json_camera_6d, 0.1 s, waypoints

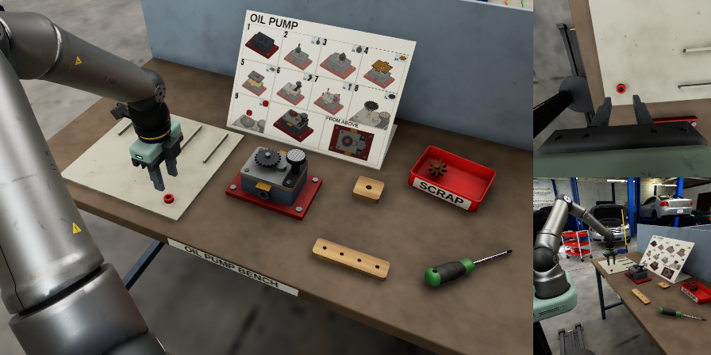R -217 1 946, 2 71 70, 43 -64 64, 38. Camera 741, -1 -71 -70
{"arm": {"position": [-0.217, 0.001, 0.946], "rotation": [-0.904, -0.289, 0.314, 0.427, -0.640, 0.639], "gripper": 0.038}}

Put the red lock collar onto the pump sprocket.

{"arm": {"position": [-0.219, 0.008, 0.953], "rotation": [-0.903, -0.294, 0.314, 0.430, -0.645, 0.632], "gripper": 0.038}}
